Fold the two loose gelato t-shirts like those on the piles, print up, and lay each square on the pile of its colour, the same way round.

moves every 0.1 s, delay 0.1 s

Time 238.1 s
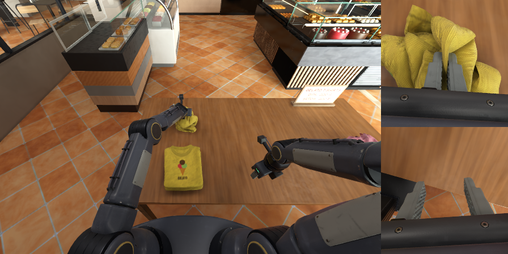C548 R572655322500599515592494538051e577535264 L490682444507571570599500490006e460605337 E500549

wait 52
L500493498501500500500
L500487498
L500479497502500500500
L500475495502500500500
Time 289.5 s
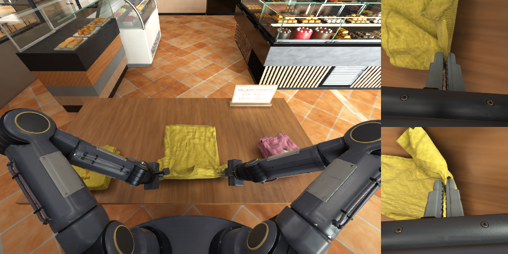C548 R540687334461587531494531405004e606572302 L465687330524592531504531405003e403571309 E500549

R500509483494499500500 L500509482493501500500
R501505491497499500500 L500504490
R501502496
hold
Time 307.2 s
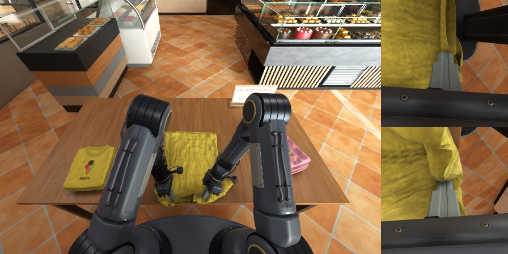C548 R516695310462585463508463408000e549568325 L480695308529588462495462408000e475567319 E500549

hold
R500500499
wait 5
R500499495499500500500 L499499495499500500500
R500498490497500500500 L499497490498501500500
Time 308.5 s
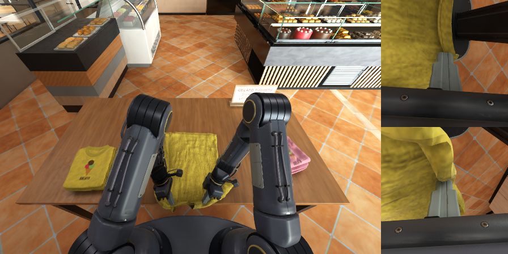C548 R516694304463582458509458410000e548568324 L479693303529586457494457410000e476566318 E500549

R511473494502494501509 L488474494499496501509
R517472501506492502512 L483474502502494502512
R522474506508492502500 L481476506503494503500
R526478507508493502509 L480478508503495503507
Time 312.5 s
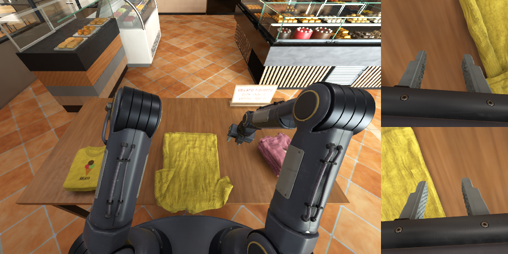C548 R556666374490596527595517474045e566549305 L443666373511596527593500464048e472556311 E500549

R480516539507491495500 L520517542504486498500
R480519538507491495500 L521519541504487498500
R481520534506492495500 L521520538504488497500
R481521532505492495500 L521522537504488497500
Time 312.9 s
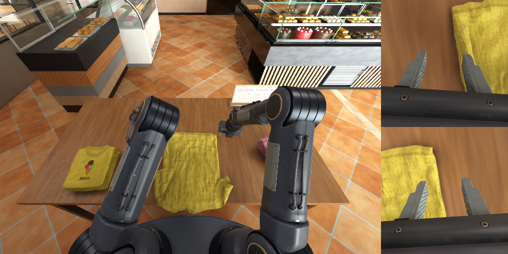C548 R547674390493594535599512488045e558558316 L452674391507594534599498483048e480568318 E500549

R483520528505493495500 L519521532504489498500
R486518522505494496500 L516518525503491498500
R489513515504496497500 L512513518503493498500
R492509510502497498500 L508509513502495499500
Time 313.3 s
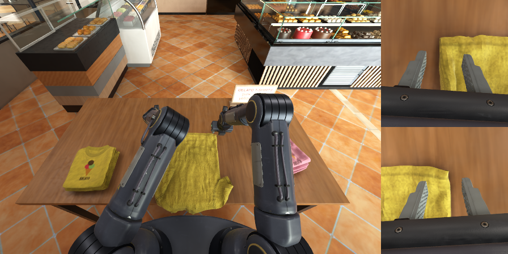C548 R541682401495592540600506498045e550569325 L460682403505592539600495498048e485581323 E500549

R496504505 L504504506
hold
hold
hold
hold
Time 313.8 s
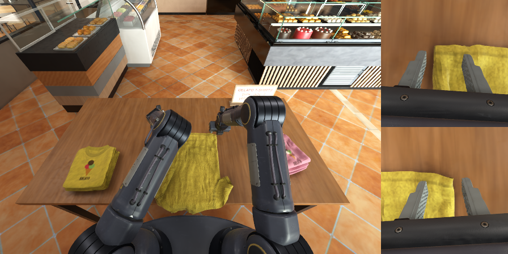C548 R539684403495591541600505500045e548572327 L461684406504591541600495501048e487585324 E500549

R500502499501500500497 L500502499500500500497
R500506500 L500506499
R499510500500500500500 L500510500
R499512501 L500513500
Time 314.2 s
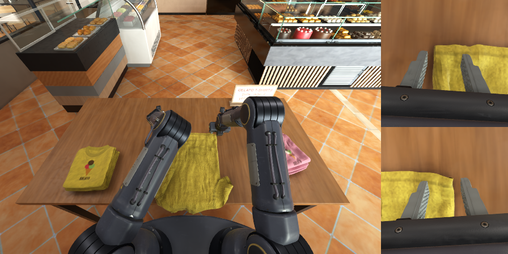C548 R539686404495591541600505500042e548573327 L461686406504591540600495501045e487586325 E500549

R499514500 L501514499
R499514500 L500514499
R499513500 L500513499
R499512500 L500513500
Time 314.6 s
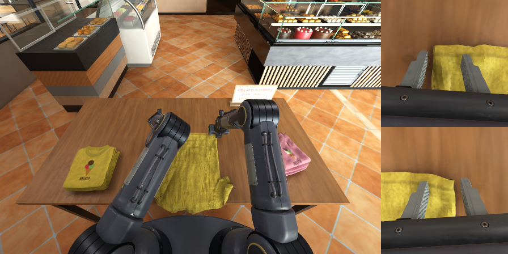C548 R539693404495591541600505500042e548578330 L461693406504591540600495501045e486591327 E500549

R500511500 L501510500
R500508500 L500508499
R500504499
hold
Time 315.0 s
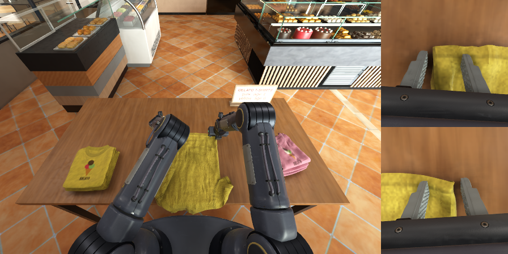C548 R539696404495591541600505500042e547581331 L462696407504591540600495501045e485593327 E500549

L500500499
hold
R499499499500500500494 L500500499500500500494
hold
R499499499500500500488 L501500499500500500487
R498499500 L502500499
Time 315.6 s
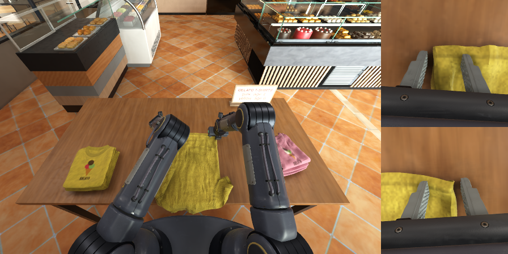C548 R539696404495591541600505500040e547581331 L462696407504591540600495501045e485593328 E500549

R497499500500500500491 L503499499500500500486
R497500499 L502500499
R497500499500500500494 L502500499500500500493
R497499499 L503499499
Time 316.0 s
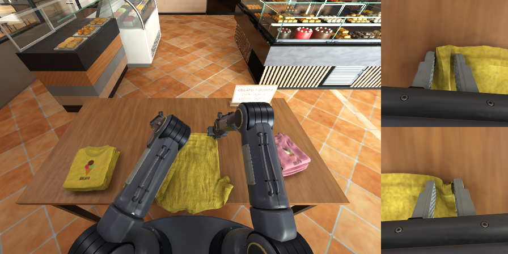C548 R538696404495591541600505500018e547581331 L463696407504591540600495501020e486593327 E500549

R497499499500500500494 L503500499500500500494
R497499499 L503500499
R497500499500500500496 L503500499501500500496
R497500499 L503500500
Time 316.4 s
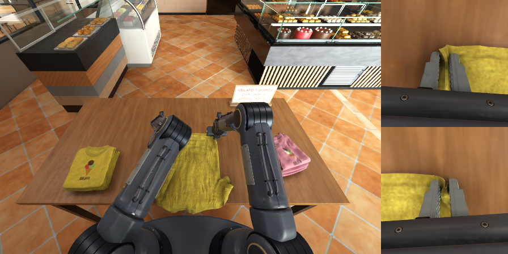C548 R536696404495591541600505500007e546581331 L464696407504591540600495501008e487593327 E500549

R497499499500500500495 L503500499500500500495
R497499499 L503500499
R497500499 L503500499
R497499499
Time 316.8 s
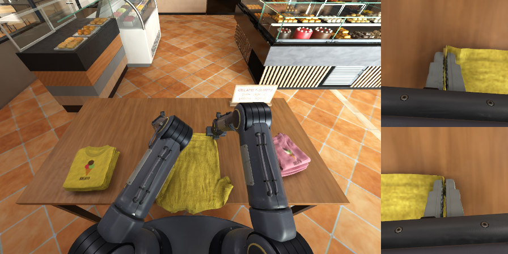C548 R535696404495591541600505500004e545581331 L465696407504591541600495501003e488593326 E500549

L502500499
hold
R499500500
hold
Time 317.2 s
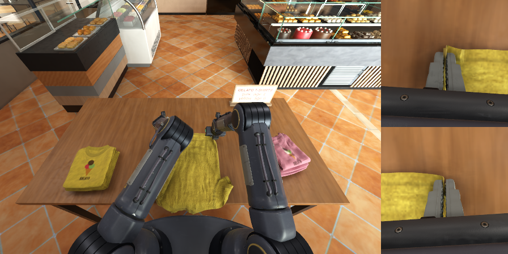C548 R535696404495591541600505500004e544581331 L466696407504591541600495501003e488594326 E500549

hold
hold
R500497501501500499500 L499497501
R500494503 L498495503
R500492507501500498500 L497493507501500501500
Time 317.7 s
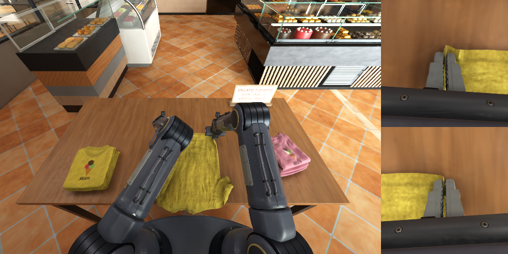C548 R534696405496591541600505500004e544581331 L466696407504591541600495501003e488594326 E500549

R501492511502500498500 L496493510502500502500
R500495515503500498500 L496494514503500502500
R500497518503500499500 L495497516504500502500
R499499519504500499500 L496499517504500501500
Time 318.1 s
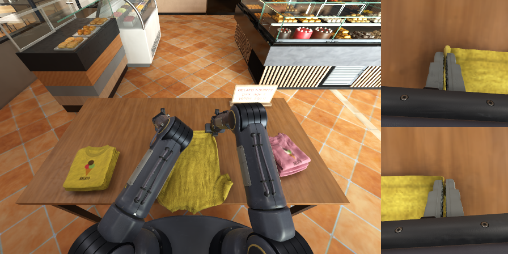C548 R535693410498590544600503500004e542582331 L464694412502590543600497501003e488595327 E500549

R499499519504500499500 L496499518504500501500
R499498518504500499500 L496498518504500501500
R500498518503500499500 L496498517503500501500
R499499518503500499500 L497498517503500501500
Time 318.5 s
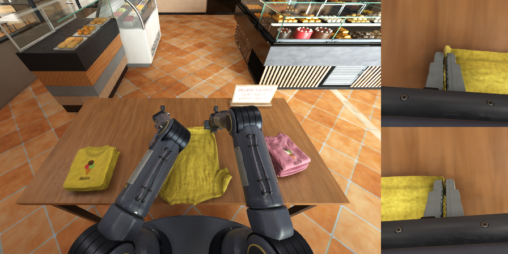C548 R534693418499588548600501500004e541587333 L463693420501588548600499501003e486599329 E500549

R499500518503500499500 L497500517503500501500
R498499517503500499500 L498499516503500500500
R499498515503500499500 L498499514503500500500
R499498512 L498499511
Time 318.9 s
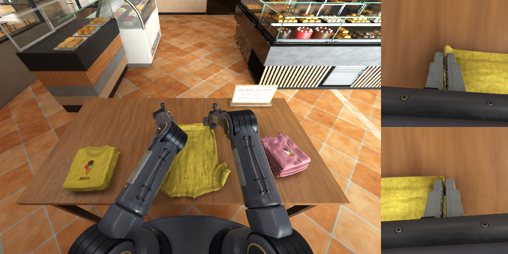C548 R534693427500586551600500500004e540594335 L462693428500586551600499501003e483606331 E500549

R499498508 L498499508
R499499503501500500500
hold
L500499499501500501500
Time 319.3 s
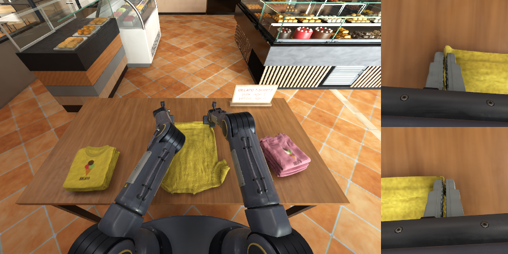C548 R533693429500585553600500500004e540596335 L462693430500586552600499501003e481608332 E500549

L500499499
hold
hold
L498499499500500500510
L496499499500500500513
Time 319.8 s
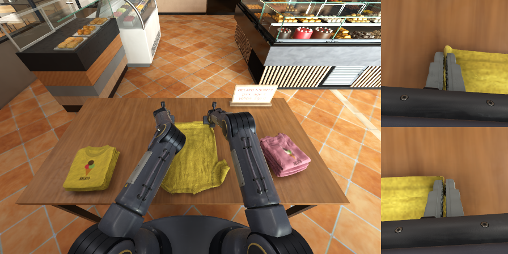C548 R533693429500585553600500500004e540596335 L462693430500585552600500501003e482608332 E500549

L494499499
L494499498500500500521
L495499498
L496499499
